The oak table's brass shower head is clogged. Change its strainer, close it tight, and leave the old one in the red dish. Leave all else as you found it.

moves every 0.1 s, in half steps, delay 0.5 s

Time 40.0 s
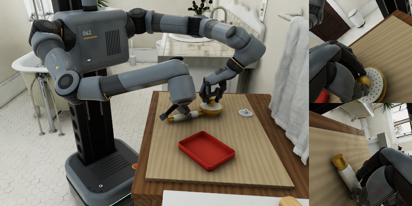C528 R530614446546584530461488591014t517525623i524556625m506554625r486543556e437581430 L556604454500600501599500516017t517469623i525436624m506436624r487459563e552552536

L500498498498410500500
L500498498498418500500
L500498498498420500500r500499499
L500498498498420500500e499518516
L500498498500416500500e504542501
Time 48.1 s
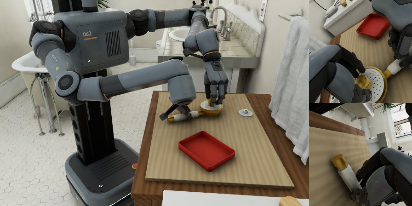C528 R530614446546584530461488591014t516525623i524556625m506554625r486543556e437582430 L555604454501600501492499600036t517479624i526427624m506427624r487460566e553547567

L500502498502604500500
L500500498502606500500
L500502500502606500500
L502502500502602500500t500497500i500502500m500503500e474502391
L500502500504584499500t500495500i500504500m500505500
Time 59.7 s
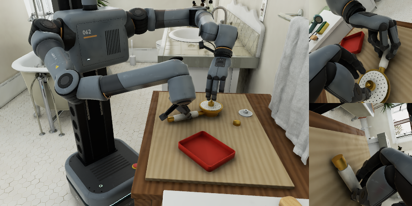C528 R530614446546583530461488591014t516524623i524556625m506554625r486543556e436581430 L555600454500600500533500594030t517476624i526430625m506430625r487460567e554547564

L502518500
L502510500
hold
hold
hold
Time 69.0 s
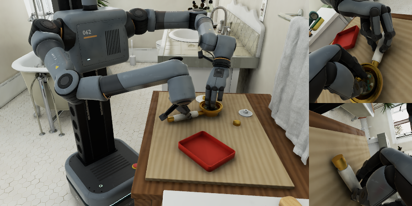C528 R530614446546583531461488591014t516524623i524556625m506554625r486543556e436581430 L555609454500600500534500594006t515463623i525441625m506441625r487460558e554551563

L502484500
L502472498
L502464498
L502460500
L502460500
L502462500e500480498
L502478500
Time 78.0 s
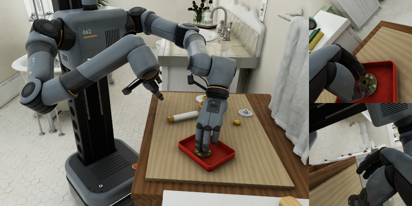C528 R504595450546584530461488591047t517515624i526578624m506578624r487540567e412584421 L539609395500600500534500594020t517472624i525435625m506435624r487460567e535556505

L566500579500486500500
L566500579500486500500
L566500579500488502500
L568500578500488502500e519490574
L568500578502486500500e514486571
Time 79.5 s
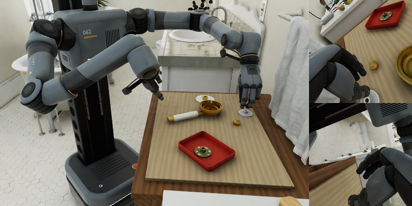C528 R504595450546584530461488591047t517515624i526578624m506578624r487540567e412584421 L585605450500600500501500600020t517472624i525435625m506435624r487460567e555550557

L500502498t500499500
L504514499
L506528501
L504536499
L502536500
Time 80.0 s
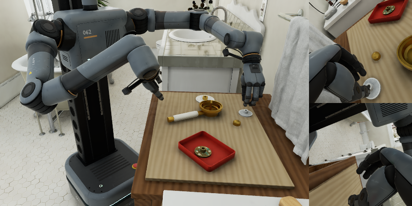C528 R504595450546584530461488591047t517515624i526578624m506578624r487540567e412584421 L588606453500600500499500600020t517472624i525435625m506435624r487460567e555550558

L500528500
L500518500
L500510500
hold
hold
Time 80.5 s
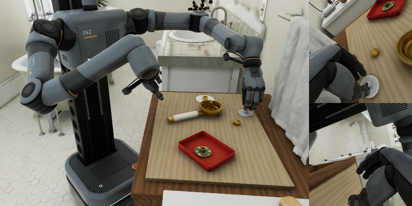C528 R504595450546584530461488591047t517515624i526578624m506578624r487540567e412584421 L588612452500600500500500600019t517471624i525435625m506435624r487460567e554553557

L500502502t500497500i500503500m500503500
L500500502t500495500i499505500m500505500
Lt500495500i499505500m500505500
Lt500495500i499506500m500505500
Lt500501500i500501500m500505500
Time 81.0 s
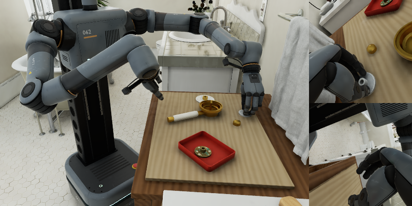C528 R504595450546584530461488591047t517515624i526578624m506578624r487540567e412584421 L589615452500600500499500600019t517471624i525435625m506435624r487460567e554555557

Lt500496499i500503499m500501499
Lt501488497i500505498m500503498r500500498
Lt502482494i499508497m500505497r500500497
Lm500506497r500500497
Lt502484495i499509497m500508497r500500497
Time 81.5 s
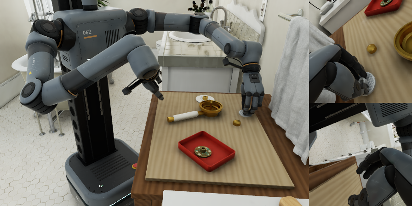C528 R504595450546584530461488591047t517515624i526578624m506578624r487540567e412584421 L589615453500600500500500600011t517467624i525440625m506441625r487460567e554554557

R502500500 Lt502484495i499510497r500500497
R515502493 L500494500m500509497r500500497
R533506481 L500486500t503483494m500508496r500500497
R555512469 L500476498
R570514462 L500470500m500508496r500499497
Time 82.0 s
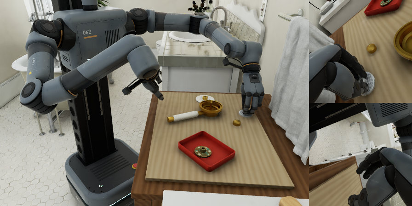C528 R504595450546584530461488591047t517515624i526578624m506578624r487540567e412584421 L589615453500600500499500600007t517464623i525441625m506441624r487460563e554554557

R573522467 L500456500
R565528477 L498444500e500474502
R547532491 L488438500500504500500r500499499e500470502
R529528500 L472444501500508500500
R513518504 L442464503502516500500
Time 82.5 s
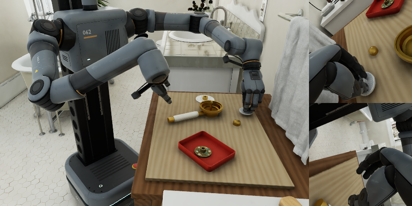C528 R515598444545584531461488591047t517515624i526578624m506578624r487540567e423581423 L589611453500600500500500600007t516465623i525441625m506441624r487459559e554553558

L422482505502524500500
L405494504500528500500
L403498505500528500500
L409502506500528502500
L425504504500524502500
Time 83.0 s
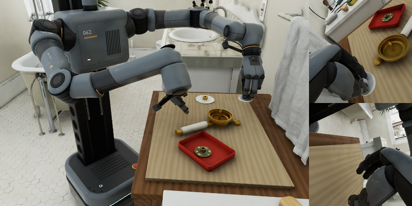C528 R526605442545584531461488591047t517515624i526578624m506578624r487540567e433579426 L582597453500600500506500600007t516465623i525441625m506441624r487458557e554547560

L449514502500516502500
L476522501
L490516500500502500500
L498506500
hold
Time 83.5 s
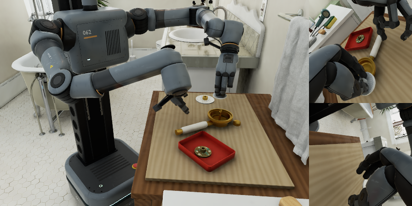C528 R526605442545584530461488591047t517515624i526578624m506578624r487540567e433579426 L558597454500600500531500595007t516465623i525441625m506441624r487458557e554546564

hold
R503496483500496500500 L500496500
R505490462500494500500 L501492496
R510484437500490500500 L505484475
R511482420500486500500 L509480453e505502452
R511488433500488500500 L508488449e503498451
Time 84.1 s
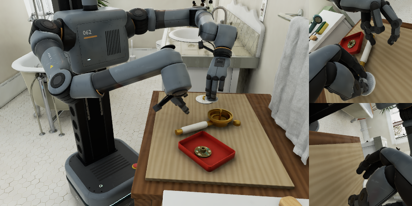C528 R526605442545584530461488591047t517515624i526578624m506578624r487540567e433579426 L555600454500600500534500594007t516465623i525441625m506441624r487458557e554547564

R512490447498492498500 L508496456e501502455
R505494464496494499500e569430552 L507498462
R500496488496496501500e540460537 L507496464
L505502475t504482493i499510496r500499500
hold
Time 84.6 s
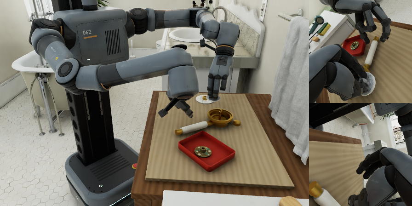C528 R528601428543583535453487588047t517515624i526578624m506578624r487540567e445564430 L556596448500600500534500594007t516464623i525441625m506441624r487458557e555547556

hold
R500500500
hold
hold
R503506495496504499500t500501500m500499500
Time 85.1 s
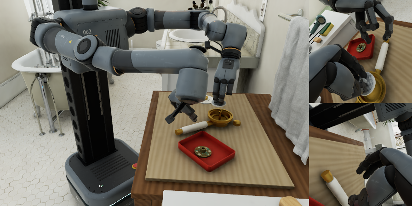C528 R528601422541584536450488586047t517515624i526578624m506578624r487540567e454555437 L558597439500600500534500594006t517464623i525441625m506442624r486457557e554549548

R502514502493506495500t500505500i500496500m500495500e449556457
R497526507491510494500e433566448
R496534511489510494500t500504500i500496500m500496500e442556463
R504532511491508496500t500505499
R513532512495504497500t501518496i499492499m500492498r500500498
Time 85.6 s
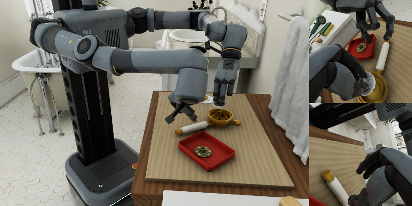C528 R529601422541584535450489586047t517515624i526578624m506578624r487540567e453557436 L558596439500600500534500594006t517464623i525441625m506442624r486457557e554549548

R518530509t500502500i500499500m500498500r500501500
R515528505t500495501m500502501r500500501
R511520504m500504501r500500501
R509514504
R505508503
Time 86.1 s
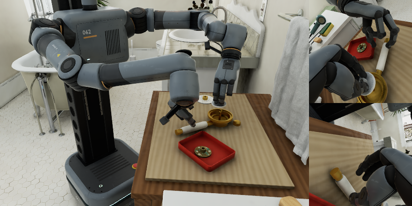C528 R529609424547585524457499590034t517522623i526573624m506573624r487540567e442569429 L558596439500600500534500594006t517464623i525441625m506442624r486457557e554549548

hold
hold
hold
R500502500
R500504500i500500501
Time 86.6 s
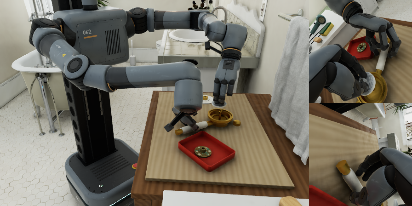C528 R533615425548585524457499590035t517521623i526573624m506572624r487540567e446569432 L558596439500600500534500594006t517464623i525441625m506442624r486457557e554549548

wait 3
R502502500t500505500i499494500m500495500
R502498500
Rt500505500i499493499m500495500 Lt503483494
Rt500504500i499493499m500495500
Rt500504500m500495500
Rt500499500i500496500m500495500
Ri500501500m500495500
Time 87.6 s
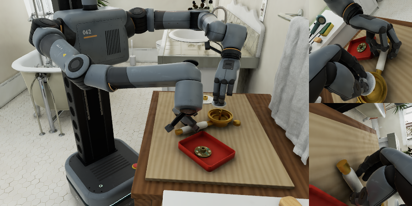C528 R533615425548585524457499590030t517523624i526570625m506570624r487540567e446569432 L558596439500600500534500594006t517464623i525441625m506442624r486457557e554549548

Rm500495500
Rm500495500
Rt500502500m500499500
Rt502522494i499490497m500491495r500500498
Rt504536486i499482494m500485491r500500497
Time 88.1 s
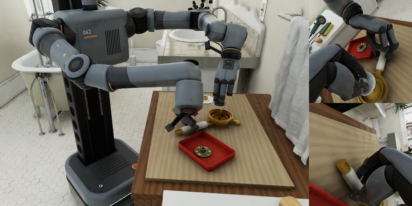C528 R533615425548585523457499590021t517526624i525563625m506562625r487540567e446569432 L558596439500600500534500594006t517464623i525441625m506442624r486457557e554549548

R498500502t503529489i499487495m500487493r500500497 L498500500
R490500512t504533486i499485494m500484491r500500497 L492502510
R482500524t505537483i499482493m500481489r500500497 L488504521
R478500533t506542479i498478491m500479488r500500497 L483504528
R476502535t507545474i498475488m500477485r500500497 L480504531
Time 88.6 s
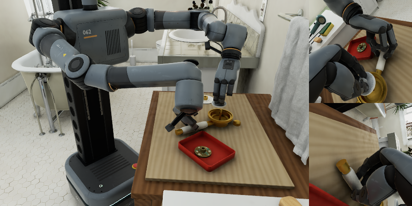C528 R533615425548585523457499590016t517528623i525561624m506559624r487540565e446569432 L558596439500600500534500594006t517464623i525441625m506442624r486457557e554549548

R474502536t508549470i498472486m500474483r500500497 L481506530
R474502536t509550468i498471485m500473482 L481508530500502502500
R478502533r500501498 L483506526
R481502530t510548469 L486504521
R487504519 L493502514
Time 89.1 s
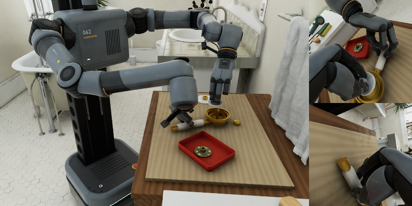C528 R529614431548585523457500590013t517530623i525562624m506558624r487541560e438576429 L555597444500600500534500594006t517464623i525441625m506442624r486457557e555548554

Rm500472481r500501499
L500500500
hold
hold
L501502496
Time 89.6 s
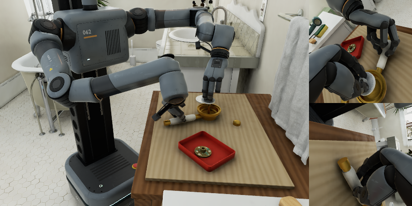C528 R524614438548585523457500590012t515532622i525562624m506559625r487541557e430583427 L551599450500600500534500594006t517464623i525441625m506442624r486457557e554547561

L505506493
L505508493
L503512493
L501514496
L500518500
L500520500
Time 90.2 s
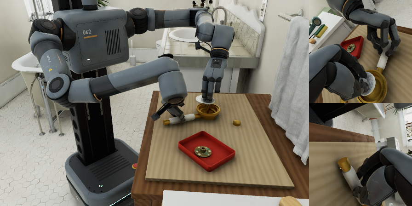C528 R524614438548584523457499590012t515532622i525562624m506559625r486542557e430583427 L551600449500600500534500594006t517464623i525441625m506442624r486457557e554548560

L500518500
L500510500
Lt502483494
L500500500
hold
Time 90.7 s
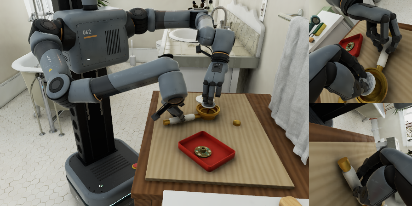C528 R524614439548584523457499590012t515532622i525562624m506559625r486542557e430583427 L551604449500600500534500594006t517464623i525441625m506442624r486457557e554550559

L500502500
Rt511547469i498470484r500501500 L500510500
L500518500
L500522500
L500522500
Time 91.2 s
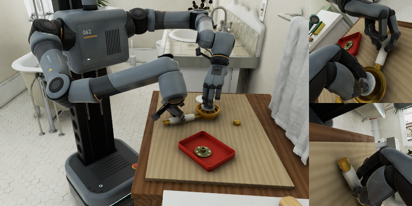C528 R524614438548584523457499590012t515532622i525562624m506559625r486542557e430583427 L552605449500600500534500594006t517464623i525441625m506441624r486457557e554550559

L500520500
L500514500
L500508500
Rt512547470m500472480
hold
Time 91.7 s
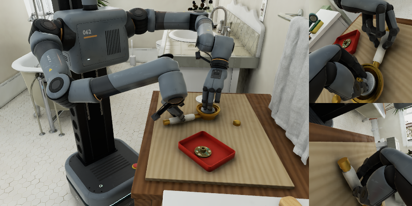C528 R524614438548584523457499590012t516532622i525562624m506559625r486543557e430583427 L551610449500600500534500594006t516464623i525441625m506441624r486457557e554552559

hold
R500504500 L500502500t501491497i500505498m500504498
L500500500t501500500i500501500m500501500
Lt500501500i500499500m500499500
Lt500501500i500498500m500498500
Lt500501500i500498500m500498500
L500500500t500502500i500497500m500497500
L500492500
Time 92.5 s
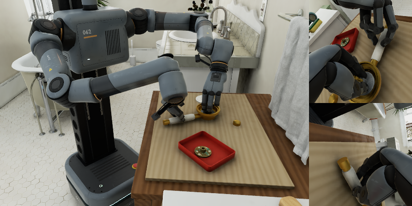C528 R524614439548585523457500590012t517532622i525562624m506559624r486543557e431583427 L551611449500600500534500594009t516466624i525441625m506441625r486457557e554553558

L500480500t500502500
L500468500r500501502
Re498502500 L500462500r500502506e500480502
L500460498r500503507e500480500
L500460502t501503500i500498500m500498500r500501506e499480504
Re497496496 L503468526t501508500i501493500m500493500r500500504
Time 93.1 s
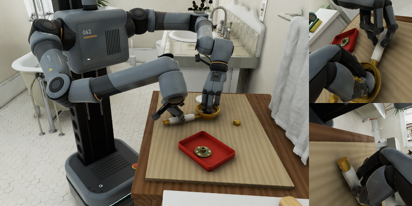C528 R524614439548585523457500590012t517532622i525562624m506559624r486543557e430583427 L551610449500600500534500594015t516468624i525437625m506437625r486457557e554552559

L506478552
L511490575
L512498591500500500500
L511502596r500501501
L510504592
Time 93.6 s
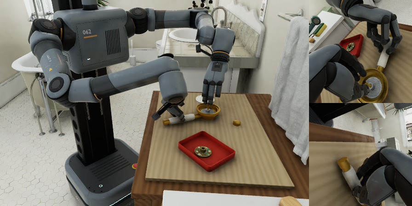C528 R524614439548584523457500590012t517532622i525562624m506559624r486543557e430582427 L552600449500600500534500594018t517470623i525436625m506436625r487460564e554547561

L509518576
L506532554
L504536530
L502532510
L500520502
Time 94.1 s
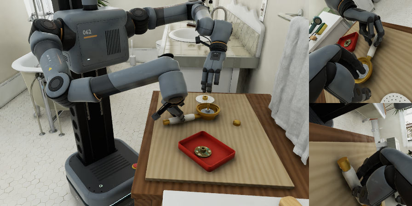C528 R524614439548585523457500590012t517532622i525562624m506559624r486543557e430582427 L554598472500600499534501594030t517477623i526430625m506430625r487460567e548538582

hold
hold
hold
L502514498
L502530498
